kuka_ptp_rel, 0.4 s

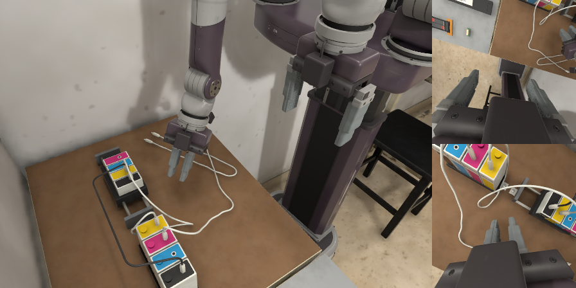R joints -20 44 49 77 8 -17 -23, 481 -44 122, 43 11 -90, 54 -83 15, 20. L joints 0 8 14 125 0 33 0, 353 189 373, 0 0 -100, 1 -100 0, 94. Torso joints 910. Camera 709 386 662, -46 -57 -68, -79 61 1

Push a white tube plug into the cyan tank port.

R: PTP_REL {A1 8.82, A2 1.02, A3 -2.24, A4 -1.11, A5 -17.14, A6 17.53, A7 -8.07}
L: PTP_REL {A1 0.00, A2 -0.10, A3 0.22, A4 -0.12, A5 0.00, A6 0.00, A7 0.00}
